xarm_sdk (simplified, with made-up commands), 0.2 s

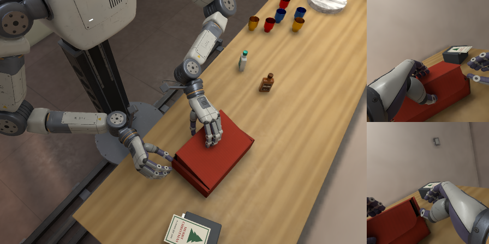R 490 -157 88, 83 42 -38, 55 -75 36, 26, tips 19 27 124, 21 68 125, 4 68 125, -12 69 121, -28 71 109. L 518 -22 107, 30 -39 -87, -91 15 -39, 65, tips 13 -6 125, 21 -86 125, 4 -87 125, -13 -87 122, -27 -89 109. Base. Camera 705 -334 823, -33 39 -86, 76 65 0
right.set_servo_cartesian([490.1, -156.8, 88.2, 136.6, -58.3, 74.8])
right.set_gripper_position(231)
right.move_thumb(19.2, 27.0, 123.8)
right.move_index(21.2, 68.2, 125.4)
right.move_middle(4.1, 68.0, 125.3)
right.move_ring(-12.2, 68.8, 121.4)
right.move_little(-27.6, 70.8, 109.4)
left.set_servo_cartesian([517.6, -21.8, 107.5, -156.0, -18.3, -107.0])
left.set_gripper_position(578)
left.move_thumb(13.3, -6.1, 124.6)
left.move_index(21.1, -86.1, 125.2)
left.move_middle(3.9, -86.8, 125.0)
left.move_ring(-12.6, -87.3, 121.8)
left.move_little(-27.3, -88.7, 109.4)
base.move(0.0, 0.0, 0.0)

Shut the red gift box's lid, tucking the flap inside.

right.set_servo_cartesian([489.7, -157.3, 84.4, 137.1, -57.9, 74.3])
right.set_gripper_position(295)
right.move_thumb(7.2, 19.0, 123.8)
right.move_index(21.1, 68.7, 126.0)
right.move_middle(4.2, 67.8, 125.3)
right.move_ring(-12.2, 68.7, 121.1)
right.move_little(-27.2, 70.7, 109.6)
left.set_servo_cartesian([517.6, -22.3, 101.7, -153.3, -17.0, -107.9])
left.set_gripper_position(428)
left.move_thumb(15.3, -12.1, 124.6)
left.move_index(21.1, -81.1, 125.2)
left.move_middle(3.9, -84.5, 125.0)
left.move_ring(-12.5, -86.6, 121.8)
left.move_little(-27.3, -82.7, 109.4)
base.move(-0.1, -0.2, 0.0)
